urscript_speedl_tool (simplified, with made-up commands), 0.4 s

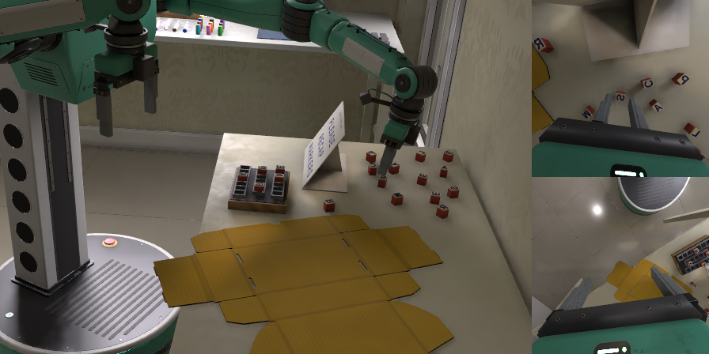R -207 480 1107, 0 100 0, 47 0 88, 110. L 310 702 1415, -17 98 3, 39 4 92, 31. Base. Camera 754, 3 47 88, 100 -6 0

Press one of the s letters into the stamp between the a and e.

right: speedl(in_tool([0.000, 0.000, 0.000, 0.00, 0.00, 0.00]), a=5)
right: rq_move(0)
left: speedl(in_tool([-0.008, 0.003, 0.055, 0.00, 0.00, -0.04]), a=5)
left: rq_move(184)
set_base([0.000, 0.000, 0.000])
